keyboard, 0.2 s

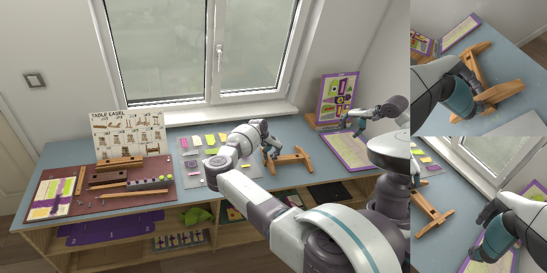R 788 835 1003, 0 100 0, -44 0 90, 56, tips 21 20 153, 30 96 154, 6 97 154. L 400 1045 1002, -5 100 0, -98 -5 -19, 14, tips 21 -39 153, 31 -73 154, 7 -74 154. Base. Camera 1112, 1 67 75, 100 -2 0

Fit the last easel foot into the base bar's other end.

L> a1 f1 l3 x14
